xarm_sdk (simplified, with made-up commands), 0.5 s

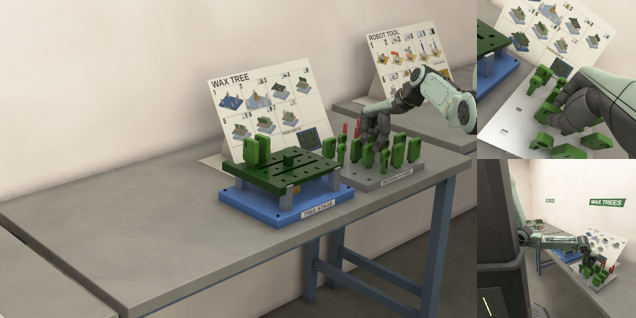R 117 -532 71, 10 -1 -99, 41 -91 6, 3, tips 19 40 148, 21 71 150, 8 53 89, -14 48 80. Base. Camera 1071 1332 863, -26 -89 -38, -96 28 2
arm.set_servo_cartesian([116.8, -532.1, 70.9, 176.8, -5.1, 24.6])
arm.set_gripper_position(23)
arm.move_thumb(19.3, 39.6, 148.4)
arm.move_index(21.4, 70.8, 150.0)
arm.move_middle(7.8, 52.7, 89.2)
arm.move_ring(-13.5, 48.2, 79.7)
base.move(0.0, 0.0, 0.0)

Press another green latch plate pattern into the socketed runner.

arm.set_servo_cartesian([120.7, -531.8, 100.1, 176.8, -5.1, 22.9])
arm.set_gripper_position(0)
arm.move_thumb(20.3, 49.2, 145.5)
arm.move_index(22.5, 62.7, 147.2)
arm.move_middle(7.9, 52.9, 81.3)
arm.move_ring(-13.5, 48.3, 73.2)
base.move(-0.2, 0.0, 0.0)
